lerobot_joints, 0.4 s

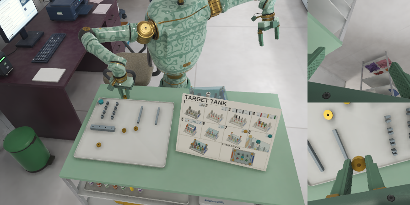R joints 64 110 -57 122 131 -101 -90, 300 -496 163, 1 1 -100, -70 -72 -1, 22. L joints 135 85 -110 127 119 -102 74, 428 378 231, 38 0 -92, 0 100 0, 110. Torso joints 307. Base. Camera 1189 -738 1056, -62 28 -73, 49 87 -8
{"right_j1.pos": 64.2, "right_j2.pos": 109.8, "right_j3.pos": -57.4, "right_j4.pos": 122.0, "right_j5.pos": 130.6, "right_j6.pos": -100.6, "right_j7.pos": -89.7, "right_grip.pos": 20, "left_j1.pos": 135.2, "left_j2.pos": 84.8, "left_j3.pos": -110.1, "left_j4.pos": 127.2, "left_j5.pos": 119.1, "left_j6.pos": -101.7, "left_j7.pos": 74.2, "left_grip.pos": 100, "t1.pos": 306.9, "forward.pos": 0.0, "left.pos": 0.0, "turn_left.pos": 0.0}

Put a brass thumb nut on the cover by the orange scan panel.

{"right_j1.pos": 62.7, "right_j2.pos": 102.4, "right_j3.pos": -51.6, "right_j4.pos": 128.9, "right_j5.pos": 131.2, "right_j6.pos": -105.9, "right_j7.pos": -91.1, "right_grip.pos": 0, "left_j1.pos": 135.2, "left_j2.pos": 84.8, "left_j3.pos": -110.1, "left_j4.pos": 127.2, "left_j5.pos": 119.1, "left_j6.pos": -101.7, "left_j7.pos": 74.1, "left_grip.pos": 100, "t1.pos": 306.9, "forward.pos": 0.0, "left.pos": 0.0, "turn_left.pos": 0.0}
